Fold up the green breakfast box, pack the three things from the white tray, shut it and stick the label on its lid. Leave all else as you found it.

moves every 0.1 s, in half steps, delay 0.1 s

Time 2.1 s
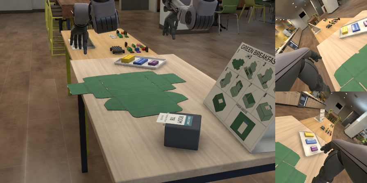C521 R543581677500600500473500596096t515488623i526605624m505606625r484606622l460602603e560544575 L434594648500600500527500404096t515512623i526395624m505394625r484394622l460398603e469543550

hold
R499508484504492502500 L509504477504508499500
R498522458509480506500 L523508441513522501500
R499536438510474508500 L532516411517530501500
R500538435512472507500 L534516407519532499500
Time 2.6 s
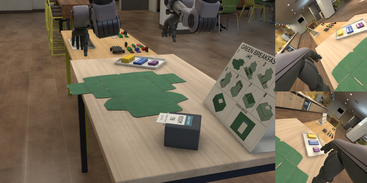C521 R542584671497600504463495593096t515488623i526605624m505606625r484606622l460602603e562546570 L437595640500600506517506402096t515512623i526395624m505394625r484394622l460398603e471546543

R496534440513472508500 L532512414519532499500
R497532442513472508500 L530512415517532501500
R499534441513472508500 L532514414517532501500
R498536439511472509500 L533514413519532499500
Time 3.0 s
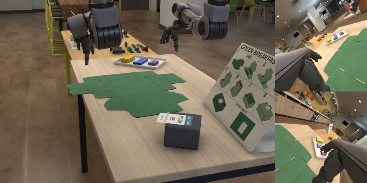C521 R541592658490599513445484582096t515488623i526605624m505606625r484606622l460602603e570550555 L444598621502598520493520402096t515512623i526395624m505394625r484394622l460398603e474550519

R499534441511472509500 L524510436513524498500
R499534441513472508500 L508504473506512498500
R500524457509478506500 L501502497
hold
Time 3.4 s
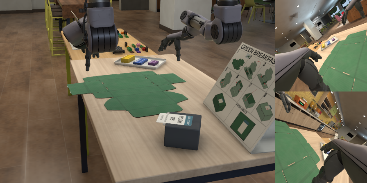C521 R541599645481596519430473567096t515488623i526605624m505606625r484606622l460602603e579550544 L448599611506596527479528406096t515512623i526395624m505394625r484394622l460398603e471550502

R500500500
hold
hold
R500506500 L500504500
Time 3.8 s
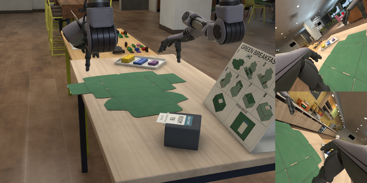C521 R540599644480596518429473565096t515488623i526605624m505606625r484606622l460602603e581550542 L448600611506596527479528406096t515512623i526395624m505394625r484394622l460398603e471550503

R500518500e500518500 L500518500e503518501
R500534500e500536500 L500534500e503536501
R500548500e500544500 L502548499e503544501
R500550500e498542501 L500550500e501542502
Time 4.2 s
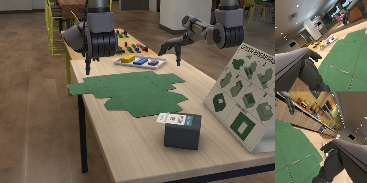C521 R541605644480596518429473565096t515488623i526605624m505606625r484606622l460602603e581554542 L448605611506596527479528406096t515512623i526395624m505394625r484394622l460398603e471554503

R500544500e500540500 L500544500e500540500
R500542500e500540500 L500540500e500540500
R500538500e500540500 L500538500e500540500
R500532500e502540499 L500534500e502540499
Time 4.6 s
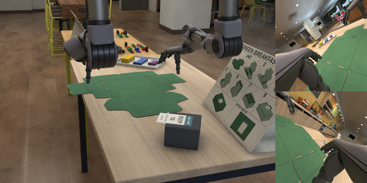C521 R541615644480596518429473565096t515488623i526605624m505606625r484606622l460602603e581563542 L448615611506596527479528406096t515512623i526395624m505394625r484394622l460398603e471563503

R500520500e501532497 L500520500e502532499
R500508500
hold
hold
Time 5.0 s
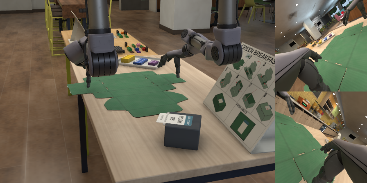C521 R541619644480596518429473565096t515488623i526605624m505606625r484606622l460602603e581570542 L448619611506596527479528406096t515512623i526395624m505394625r484394622l460398603e471569503

hold
hold
R493528504 L495528503
R487552509 L493552507500498500500
R487546506501498502500 L493546507
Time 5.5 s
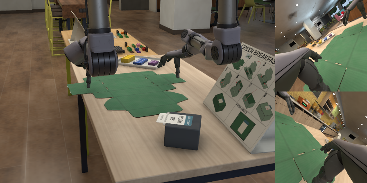C521 R540621645480596518429473565096t515488623i526605624m505606625r484606622l460602603e580570543 L448621611506596527479528406096t515512623i526395624m505394625r484394622l460398603e470569503

R494528502 L501528504
R498520501 L504520502
R494518502 L503518505
R487512502 L507512510
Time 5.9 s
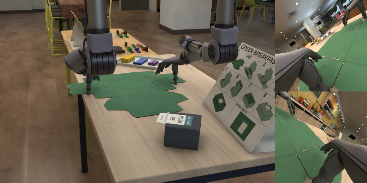C521 R538629646479596519429472564096t515487623i526605624m505606625r484606622l460602603e578570546 L448629612506596527480528406096t515512623i526395624m505394625r484394622l460398603e469569505

R480510499 L513510513
R476510499t501506502 L517508515t500494502
R471508503501500502500t503509503 L517506511t502491503
R457506504502492503500t504512505 L513506477502496499500t503489504
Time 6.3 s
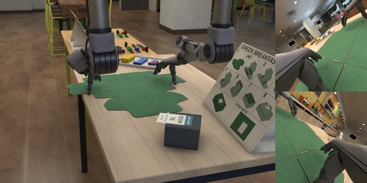C521 R535629647480596518428473564096t512480620i526605624m505606625r484606622l460602603e574570547 L450629615505596526480526406096t513520620i526395624m505394625r484394622l460398603e472569509

R442508507502486503500t504513505 L511506440503492498500t504488505
R436508516502484503500t505514505 L510510418503488498500t505492503
R435506522501486504500t506516506 L510510414502486499500
R435506529502488506500t507518506 L514510413502482499500t507499501
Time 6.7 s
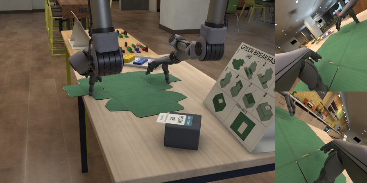C521 R525630650480597516422474558096t511480620i526605624m505606625r484606622l460602603e567569553 L451629606504596526484526405096t511508624i526395624m505394625r484394622l460398603e476568500

R440506526501490504500t508517506 L517510421503480498500t508500501
R461506514501494504500t508516505 L514510450502486496500t508502500
Rt508514504 L509510477t509503500
Rt508511503 Lt509504499
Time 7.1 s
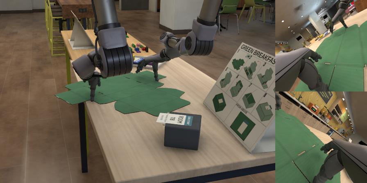C521 R513629656478596515418474551096t513489623i526605624m505606625r484606622l460602603e559567563 L453629592501596527495527404096t512507624i526395624m505394625r484394622l460398603e483564487

hold
Rt508506502 Lt508502500
Rt507503501 Lt508502500
Rt507500500 B500499501
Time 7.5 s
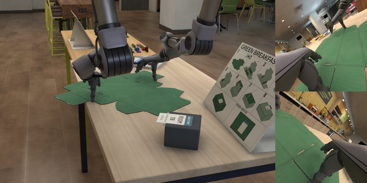C521 R513629657478596515418473551096t515494624i526605624m505606625r484606622l460602603e559567563 L453629592501596526495526404096t515512623i526395624m505394625r484394622l460398603e483564487

Rt506496499 B500496507
Rt506493498 B499490517
Rt506492498 Lt505498501 B499483528
B499476539
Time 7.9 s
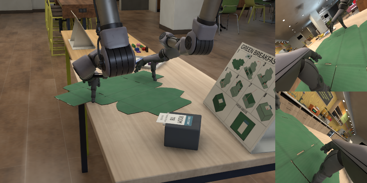C521 R511629657477596515417473548096t515488621i526605624m505606625r484606622l460602603e560567564 L453629591500596526498526404096t517514623i526395624m505394625r484394622l460398603e486564486

Lt504498501 B499469549
B499464558
Lt503498501 B500461564
Rt504505503 B500457570
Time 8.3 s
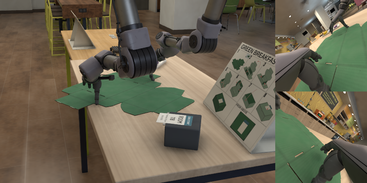C521 R505630657475596511411473536096t516478618i526605624m505606625r484606622l460602603e566567573 L456629583497596526511526404096t516513623i526395624m505394625r484394622l460398603e503564485

Rt503505503 B500456573
B500453578
Rt502506503 B500452578
Rt502506503 Lt504500500 B500453576
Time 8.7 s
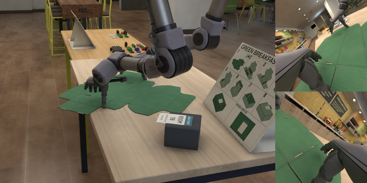C521 R493630656474596505405473515096t516477617i526605624m505606625r484606622l460602603e571567588 L462629573491596525533526409096t516511623i526395624m505394625r484394622l460398603e530564488

B500456572
Rt502506503 B500459568
Lt504500500 B499463562
B499467555
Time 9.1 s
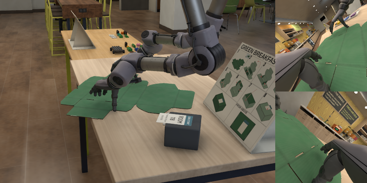C521 R482630652473596499404473494096t515477617i526605624m505606625r484606622l460602603e574567603 L471629565485596522552527419096t515511623i526395624m505394625r484394622l460398603e556564497

Rt502505503 Lt503501500 B499472546
B499478536
B499484526
B500491515
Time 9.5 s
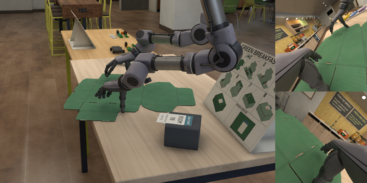C521 R475630649473596495406473480096t514478618i526605624m505606625r484606622l460602603e573567613 L477629561482596520564527428096t515512623i526395624m505394625r484394622l460398603e571564506

hold
Rt502506503
Lt504501499
hold
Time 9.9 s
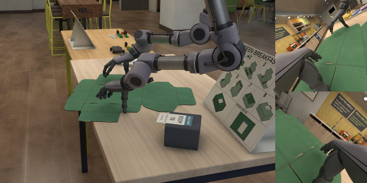C521 R474630648473596494406473478096t514477618i526605624m505606625r484606622l460602603e573567615 L478629560482596519566527429096t516512623i526395624m505394625r484394622l460398603e574564508

Lt503501499
Lt503502499
Lt503504498
hold
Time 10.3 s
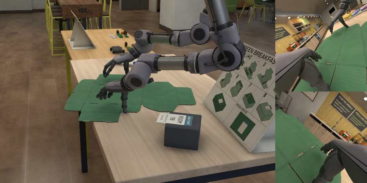C521 R474630648473596495406473478096t514479618i526605624m505606625r484606622l460602603e573567615 L478629560482596520566527429096t516513622i526395624m505394625r484394622l460398603e574564507

Rt503505502 Lt502503499
Lt501503500
R489502495500498500500 L504500499
R461502488498496501500 L513502498500498500500t500502499
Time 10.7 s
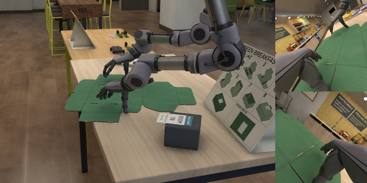C521 R474630648474596495406473477096t514479618i526605624m505606625r484606622l460602603e573567615 L478629560482596520566527430096t516516621i526395624m505394625r484394622l460398603e574564507

R435502481497494502500 L515506497503494501500
R425502478497492502500 L510504493503492501500t500499500
R428502476498492501500 L506504491503492501500t501497501
R433502475499494503500 L502504492503490501500
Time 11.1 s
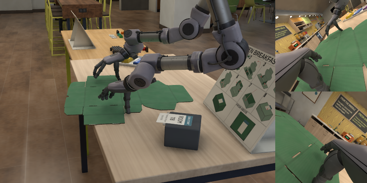C521 R460630644474596492408473472096t514480618i526605624m505606625r484606622l460602603e561562618 L480630559481596519568527432096t515519619i526395624m505394625r484394622l460398603e576562508

R441502477499494503500 L499504491501490502500
R452504482498496501500 L499504491501490502500
R464504486498498501500 L498504494500492500500
R483502489
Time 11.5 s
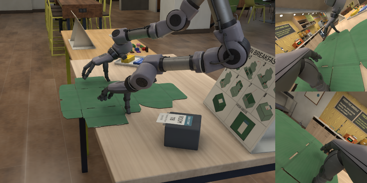C521 R448630640475596490409473468096t514480618i526605624m505606625r484606622l460602603e546554622 L480630557480596518573528438096t516518619i526395624m505394625r484394622l460398603e578562509

R497502495499500503500 Lt500498501
R503504498
Lt500498501
R501504497 L499502498
R495504496 L492504496t499498501
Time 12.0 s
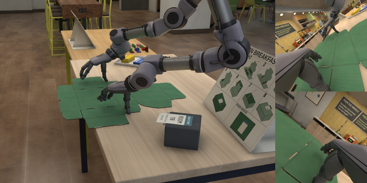C521 R446629639474596490410472468096t514480618i526605624m505606625r484606622l460602603e543551623 L479630557480596518574527438096t515518619i526395624m505394625r484394622l460398603e578562509

R491504497 L487504494
R488502496 L484502494
R491502497 L485502496
hold
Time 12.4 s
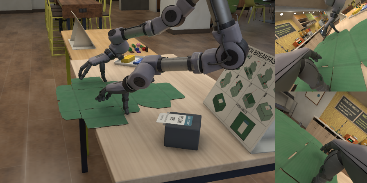C521 R444630639474596490409473468096t515480618i526605624m505606625r484606622l460602603e540549624 L477630557480596518574527438096t515519619i526395624m505394625r484394622l460398603e576563508

Lt499496502
Lt499496502
R500502500t501504502 Lt499496502
hold
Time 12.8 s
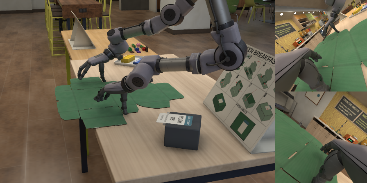C521 R443630639474596490409473468096t515480618i526605624m505606625r484606622l460602603e539548624 L476630556480596518574527438096t515519619i526395624m505394625r484394622l460398603e575563508

hold
hold
R499490503t500504502 L501490497
R500478507 L503478493
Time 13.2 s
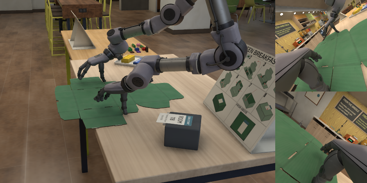C521 R443629639474596490409473468096t515480618i526605624m505606625r484606622l460602603e539548625 L476630556480596518574527438096t514519619i526395624m505394625r484394622l460398603e575563508

R501464512t500504502 L506464491t500497502
R504458514t500504503 L509456492t501497502
R504454514 L511454491t501497502
R511458512t500502501 L515458490500502500500
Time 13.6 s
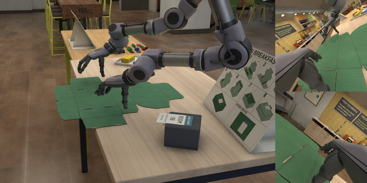C521 R444621641474596490410472468096t515487622i526605624m505606625r484606622l460602603e543552622 L478621555479596518574527438096t514514622i526395624m505394625r484394622l460398603e578562507

R545470518502492496500 L537470483495514496500
R587488522506484491500 L558486476488526493500
R607496523506482491500 L571494469487532492500
R607498523506482491500 L571494469486534490500
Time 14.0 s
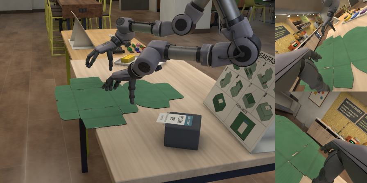C521 R457616645478597491411476461096t516488623i526605624m505606625r484606622l460602603e552558620 L487616550485598515566521428096t515512623i526395624m505394625r484394622l460398603e584558502

R605496524506480491500 L569492471486534490500
R602496523506480491500 L569492473486532490500
R605496524505482489500 L570492472486532490500
R607496523505482489500 L569494471486532490500
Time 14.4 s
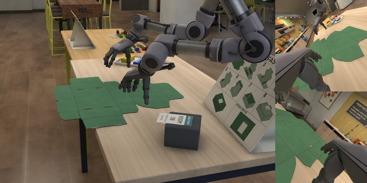C521 R480614650485599494416484448096t516488623i526605624m505606625r484606622l460602603e569565621 L503614543494600507546509412096t515512623i526395624m505394625r484394622l460398603e589553493

R608496524505480489500 L569494471486534490500
R608496524505480489500 L566494473487530492500
R605496524506480491500 L540496485492518496500
R605496524508480490500
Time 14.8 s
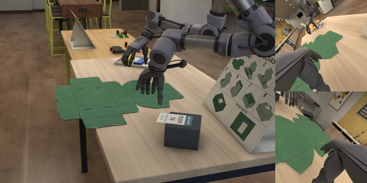C521 R503613655493600497424492436096t516488623i526605624m505606625r484606622l460602603e586568627 L518613537501600498525498403096t515512623i526395624m505394625r484394622l460398603e595547489

R605496524507482488500 L500500500499500498500
R604494522505482489500
R604496522506482491500
R597496522504482492500
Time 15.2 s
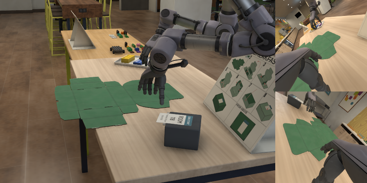C521 R527612660500600502434501425096t516488623i526605624m505606625r484606622l460602603e606566636 L519612536501600497524497403096t515512623i526395624m505394625r484394622l460398603e595547489

R559498513501490494500
hold
R499500498
hold
